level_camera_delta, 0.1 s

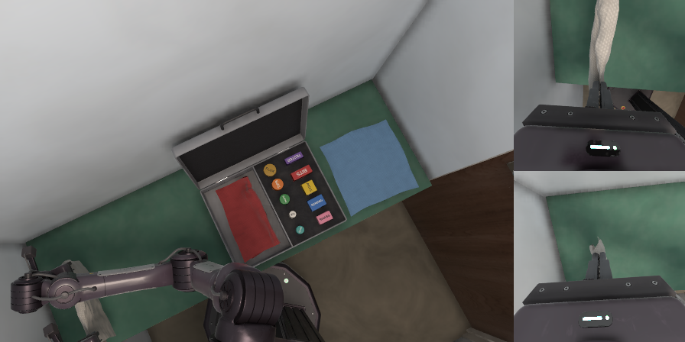R -522 1124 -79, -8 98 16, 90 0 44, 2. L -439 1123 -249, -7 99 15, 90 0 44, 2. Base. Camera 2110, 0 98 18, 100 0 0

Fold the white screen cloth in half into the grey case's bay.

R499500499500500500498 L499501499500500500498 B494495500
